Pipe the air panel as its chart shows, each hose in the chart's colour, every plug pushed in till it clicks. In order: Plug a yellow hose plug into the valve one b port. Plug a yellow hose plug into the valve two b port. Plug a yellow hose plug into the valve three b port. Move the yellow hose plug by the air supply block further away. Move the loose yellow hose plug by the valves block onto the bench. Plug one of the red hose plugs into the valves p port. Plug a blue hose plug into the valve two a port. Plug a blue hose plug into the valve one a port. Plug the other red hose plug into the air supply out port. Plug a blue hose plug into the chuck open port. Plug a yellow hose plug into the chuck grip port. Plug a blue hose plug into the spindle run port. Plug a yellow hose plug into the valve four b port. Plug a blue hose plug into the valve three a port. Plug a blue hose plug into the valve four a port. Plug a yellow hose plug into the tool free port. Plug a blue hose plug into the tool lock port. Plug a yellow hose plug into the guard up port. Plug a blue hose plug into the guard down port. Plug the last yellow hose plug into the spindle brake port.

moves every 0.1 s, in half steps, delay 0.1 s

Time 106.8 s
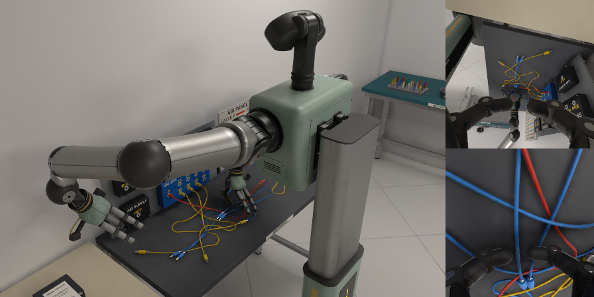C528 R508768613492598479576492435017t500482629i523603629m500516630r477602629e569653652 L419687485532582547417500556016t500518629i523399630m500484631r477397629e462600420

hold
hold
R502502500
R502504500
R502504500
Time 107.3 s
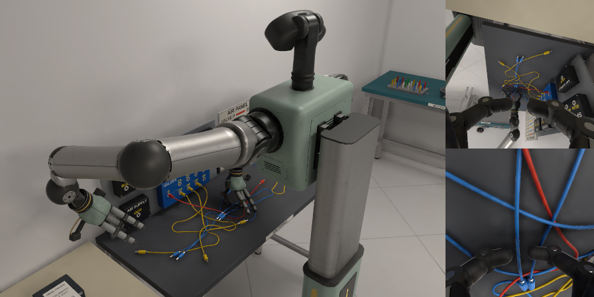C528 R507769613492598479576493435017t500482629i523603629m500516630r477602629e569653652 L419687485532582547417500556016t500518629i523399630m500484631r477397629e462600420

hold
hold
hold
Rt500503500m500497500
Rt500505500m500495500
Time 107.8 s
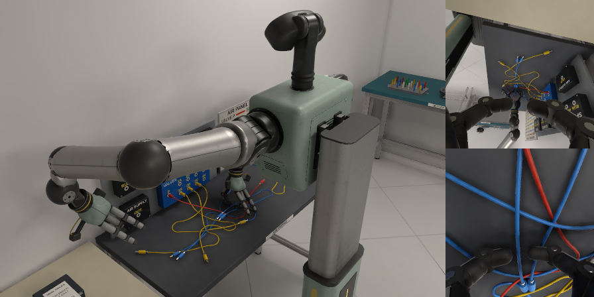C528 R507769613492598479576493435015t500483629i523603629m500516630r477602629e569654651 L419687485532582547417500556016t500518629i523399630m500484631r477397629e462600420

hold
Rt500504500m500495500
Rt500503500m500495500
Rt500503500m500495500
Rt500504500m500495500
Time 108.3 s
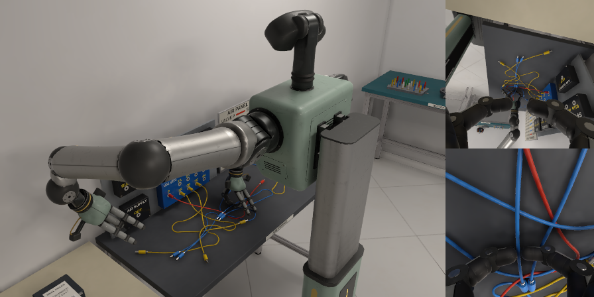C528 R507769613492598479576493435003t500488629i523603629m500508631r477602629e569654651 L419687485532582547417500556016t500518629i523399630m500484631r477397629e462600420

Rt500504500m500495500
Rt500505500m500495500
Rt500505499m500494499
Rt500503498i500499501m500495497
Rt500507495i500495504m500489493r500496504
Rt500510493i500494505m500484489r500494505
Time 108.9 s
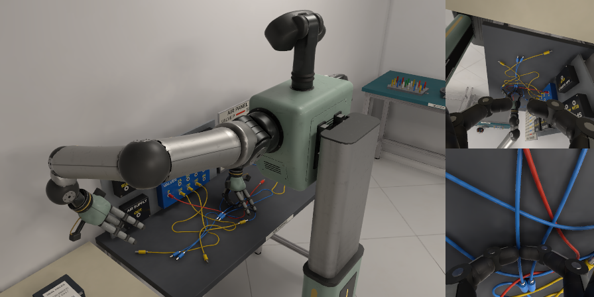C528 R507769613492598479576493435000t500490631i523602629m500506632r477602629e569654651 L419687485532582547417500556016t500518629i523399630m500484631r477397629e462600420

Rt500511492i500494505m500483488r500494505
R504494500i500494505r500494505
R504486500i500494505m500485490r500494505
R504476502500502500500i500493505r500493505
R506464503i500493504
